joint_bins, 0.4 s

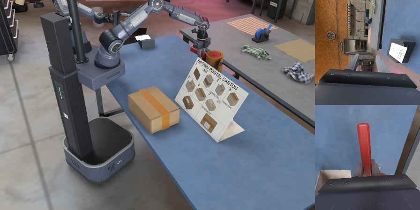R joints 10 53 -51 58 28 66 -128, 537 -531 170, 6 -1 -100, 98 -19 6, 22. L joints 63 61 61 128 -27 -31 -149, 527 138 249, 84 -52 -14, -12 7 -99, 50. Torso joints 584. Base. Camera -945 -1448 1083, 60 52 -61, 66 -75 1

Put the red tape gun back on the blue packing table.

153 151 139 106 130 126 124 0 128 128 128 128 128 128 128 116 128 128 128 128
